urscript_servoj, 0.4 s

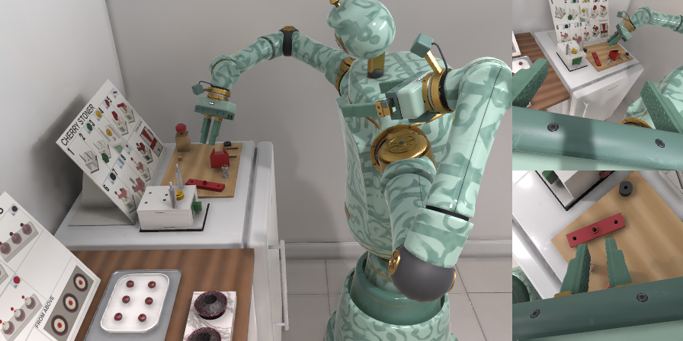R joints 116 63 -103 113 -96 62 -26, 528 -209 137, 31 47 -82, 84 -55 0, 20. L joints 83 74 36 131 -84 123 -3, 188 284 455, 66 -68 -33, -72 -70 1, 110. Torso joints 255. Base. Camera 404 1105 831, -1 -85 -53, -100 5 -7
servoj([2.0189, 1.1013, -1.7937, 1.9760, -1.6694, 1.0905, -0.4612]) # right
rq_move(209) # right
servoj([1.4535, 1.2958, 0.6298, 2.2787, -1.4706, 2.1545, -0.0481]) # left
rq_move(0) # left
set_torso([0.255])
set_base([0.000, 0.000, 0.0000])

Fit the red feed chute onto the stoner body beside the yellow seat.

servoj([1.9816, 1.1490, -1.7943, 1.7424, -1.4552, 1.3223, -1.2102]) # right
set_base([0.000, 0.000, -0.0002])
